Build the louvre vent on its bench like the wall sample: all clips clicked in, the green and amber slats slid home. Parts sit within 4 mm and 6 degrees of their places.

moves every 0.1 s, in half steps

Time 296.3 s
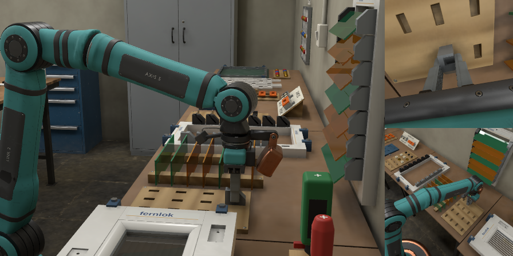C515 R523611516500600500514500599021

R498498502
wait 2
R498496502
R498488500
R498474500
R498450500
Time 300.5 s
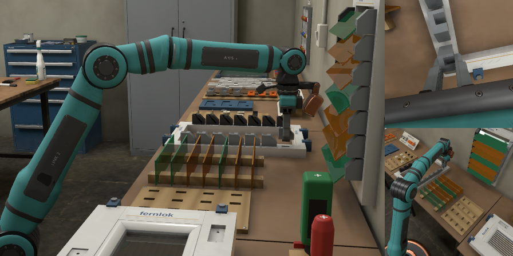C515 R571600616500600500514500599021

hold
hold
R498508498
R498516498
R498522498
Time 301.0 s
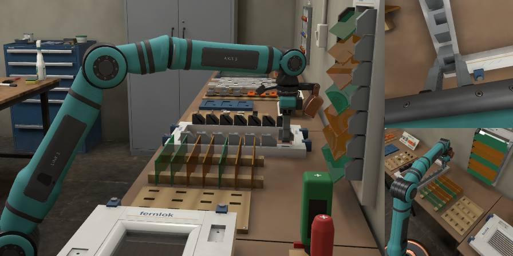C515 R571601616500600500514500599021

R498520498
R498520498
R498522498
R498526498
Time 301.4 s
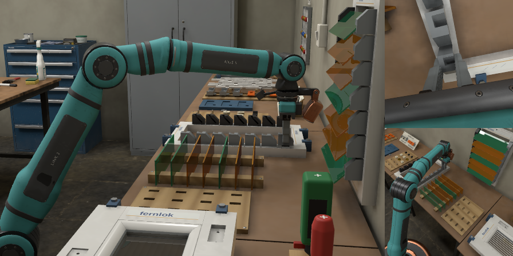C515 R571606616500600500514500599021

R498524498
R498526498
R498530498
R498532498
R498530498
R498520498
R498510498
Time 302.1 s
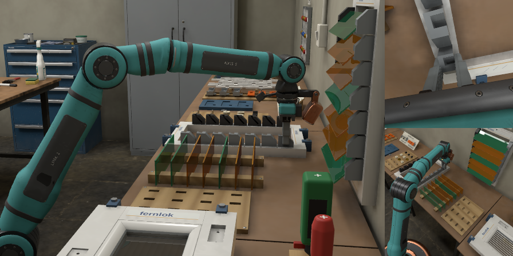C515 R571606616501600500514500599021

R498500498
R498492498
hold
R498490498
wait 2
R498494498500500500517
R498498498
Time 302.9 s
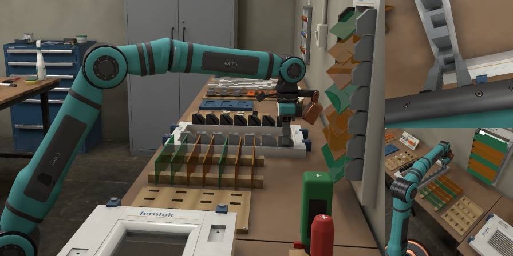C515 R571606616500600500514500599021

hold
hold
R498490498
R498476498
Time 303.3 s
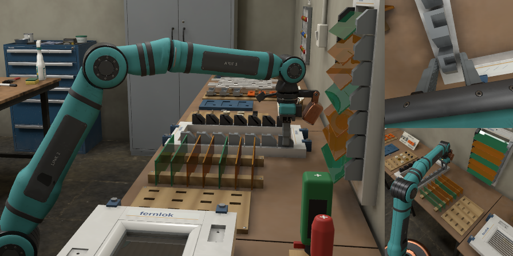C515 R571606616500600500514500599038

R496452499
R493436497500498500500
R484432490500494500500
R473440484500486500500
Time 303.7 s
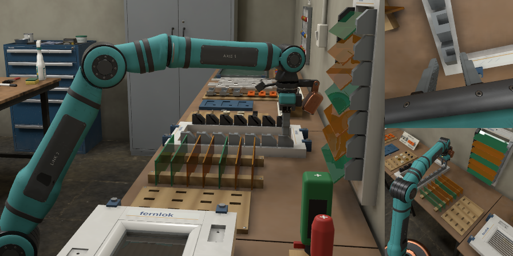C515 R570598616500600500514500599038

R465458476500476500500
R457472473500468500497
R450484467500460500500
R443492465500458500497
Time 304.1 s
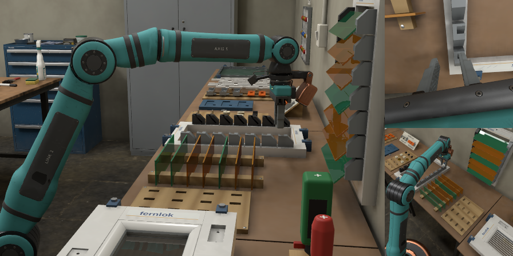C515 R563591611500600500496500600035

R440494461500456500500
R438498459500456500500
R439498458500456500500
R436498459500456500496
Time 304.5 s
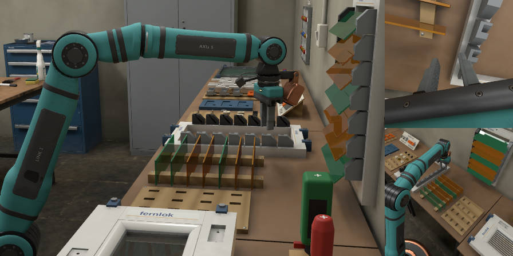C515 R554591605501600500472500596033

R437496460500456500500
R439496460500456500500
R437496460500456500500
R438498459500456500497
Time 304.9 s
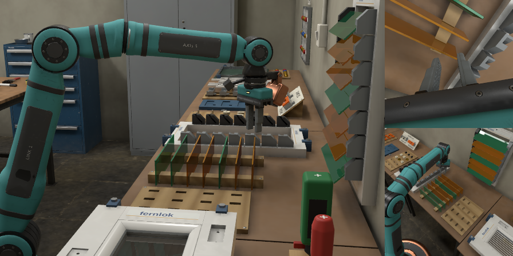C515 R542591597501600500444500583029

R438498460499456502500
R438498459499456502500
R437498459500456500500
R437496461500456500497
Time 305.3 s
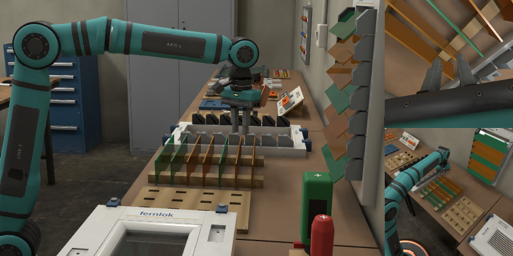C515 R531591590500600500424500565026

R436496462500456500500
R437498462498456501500
R437498460500456500500
R438496461500456500497
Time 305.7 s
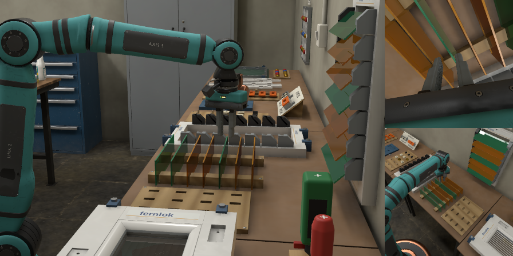C515 R520591583500600500409500541023

R441496463500458500500
R449498466500462500500
R461498474500472500500
R471498482500480500500
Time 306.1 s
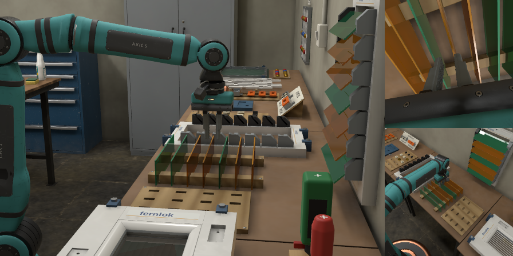C515 R511591577501600501402500519020

hold
hold
hold
hold
hold
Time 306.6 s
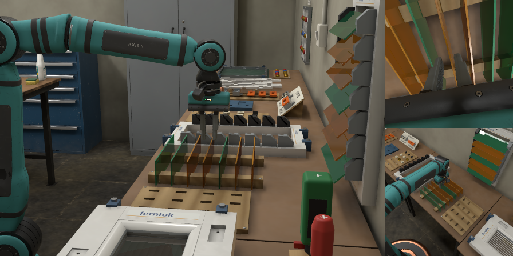C515 R509591576500600500401500514020

E498500
E485500
E461500
E429500
E396500
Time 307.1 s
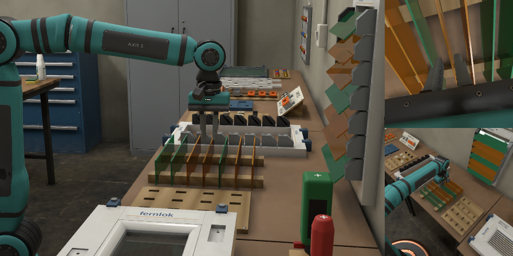C515 R509591576500600500401500514020

E368500
E348500
E338500
E338500
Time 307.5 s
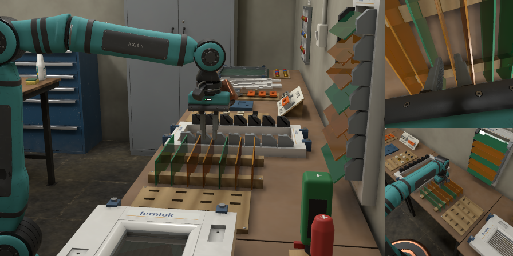C515 R509591576500600500401500514020

E349500
E369500
E399500
E434500
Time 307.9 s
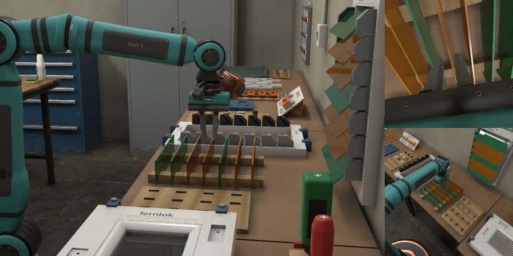C515 R509591576500600501401500514020

hold
hold
hold
hold
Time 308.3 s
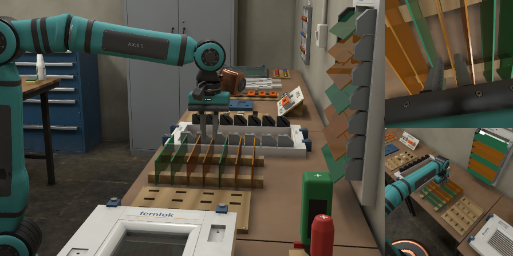C515 R509591576500600500401500514020

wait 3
E509496
E528487
E558474
E590459
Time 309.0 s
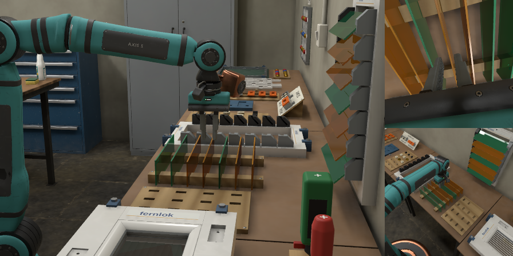C515 R509591576500600500401500514020

E620445
E644434
E661426
E671422
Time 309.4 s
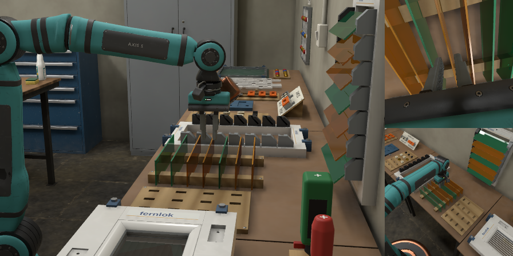C515 R509591576500600500401500514020

E672422
E664426
E647433
E623444
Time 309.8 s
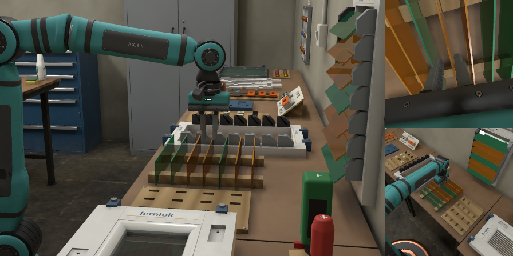C515 R509591576500600500401500514020

E593457
E558473
hold
hold
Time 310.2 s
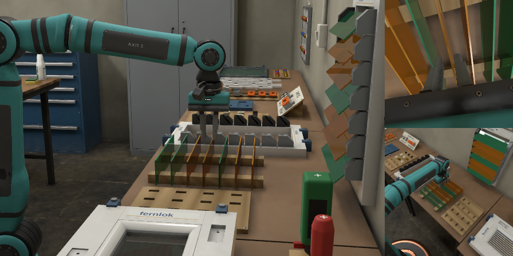C515 R509591576500600500401500514020

hold
hold
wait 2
R508498497
R521500495
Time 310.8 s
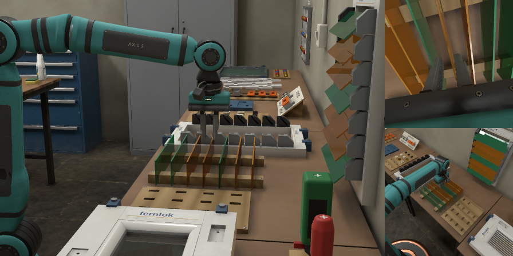C515 R510591575500600500401500514020

R541504492
R551508493
R546520493498500500500
R530534496
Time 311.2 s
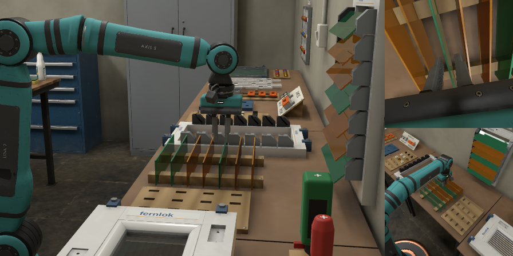C515 R518594574500600500401500514020

R512546498
R504550499
R498546500
R498536500
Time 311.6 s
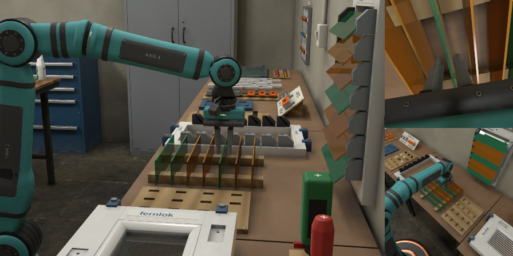C515 R520602574500600500401500514020

R498522500
hold
hold
R498496500500500500480
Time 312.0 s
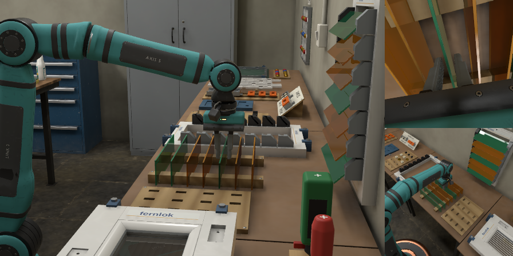C515 R520605574500600500401500514020

hold
hold
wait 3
R498496500
R498488500
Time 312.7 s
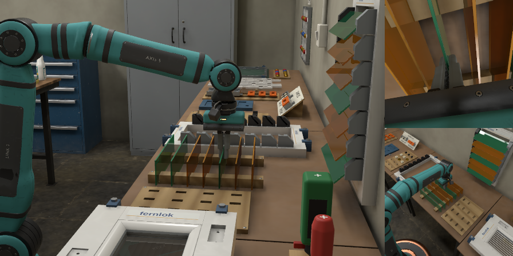C515 R520604574500600500401500514004

R498476500
R498450500
R498428500
R498402502
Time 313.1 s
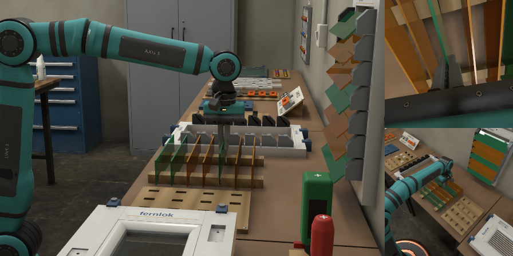C515 R520596574500600500401500514004

R501390506
R512404525499500494500
R523430545498500486500
R539464575497500476500
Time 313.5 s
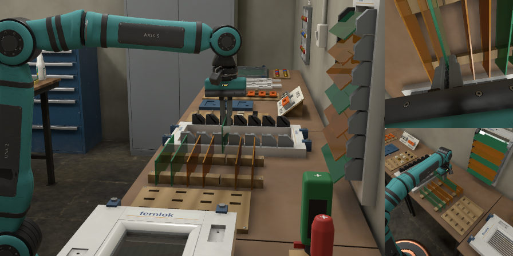C515 R522581579504600499401505514004

R551484598493500469500
R559498615493500465500
R563502622493500465500
R563502622494500462500
